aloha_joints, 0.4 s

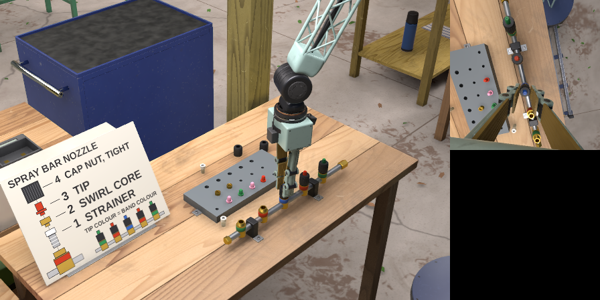R joints -14 49 106 0 25 169, 768 191 108, 0 0 -100, -42 91 0, 29. Torso joints 249. Base. Camera 890 1667 1248, 3 -82 -57, -100 -4 0
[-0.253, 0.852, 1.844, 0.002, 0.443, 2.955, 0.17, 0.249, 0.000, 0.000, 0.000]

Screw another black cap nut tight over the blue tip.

[-0.253, 0.853, 1.843, 0.000, 0.443, 2.958, 0.22, 0.249, 0.000, 0.000, 0.000]
